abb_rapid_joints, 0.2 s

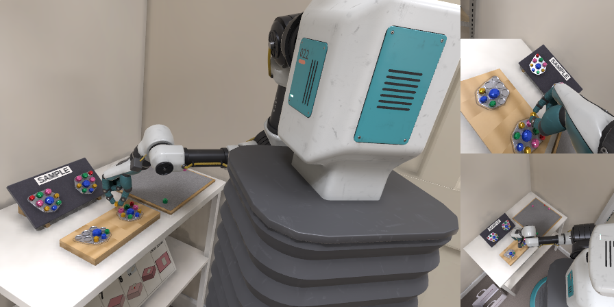R joints -17 24 109 2 -59 35, 363 -373 69, 0 -1 -100, 93 -37 0, 1, tips 16 35 124, 16 57 124, 7 45 63, -10 43 56, -22 41 51. Torso joints 454. Base. Camera 316 467 591, -27 -88 -38, -96 23 15
MoveAbsJ [-16.7,23.9,108.8,2.4,-58.8,34.6], vmax, fine, tool0;
g_MoveTo 0.7;
Set_thumb [15.8,35.5,123.9];
Set_index [16.0,57.4,124.3];
Set_middle [6.8,44.9,62.7];
Set_ring [-10.2,43.0,56.2];
Set_little [-21.7,41.3,51.3];
Set_torso [453.6];
Set_base [0.0,0.0,0.0];

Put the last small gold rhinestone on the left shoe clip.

MoveAbsJ [-13.1,17.3,109.3,5.8,-59.6,18.7], vmax, fine, tool0;
g_MoveTo 0.0;
Set_thumb [17.1,44.3,121.4];
Set_index [17.1,49.7,121.5];
Set_middle [6.8,44.8,62.6];
Set_ring [-10.3,43.3,56.0];
Set_little [-21.3,41.3,51.3];
Set_base [0.1,0.0,0.0];
